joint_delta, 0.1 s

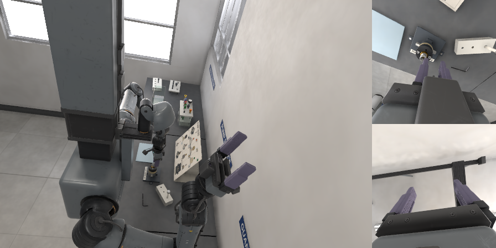R joints 63 0 1 126 -1 -32 -1, 410 -249 1029, 38 0 92, 3 100 -2, 94. L joints 46 98 -85 128 -55 -18 131, 225 450 167, 1 0 -100, 28 -96 0, 29. Torso joints 579. Base. Camera 207 -637 1398, 11 78 -62, 99 -1 17

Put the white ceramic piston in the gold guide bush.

L519421543525408474570508
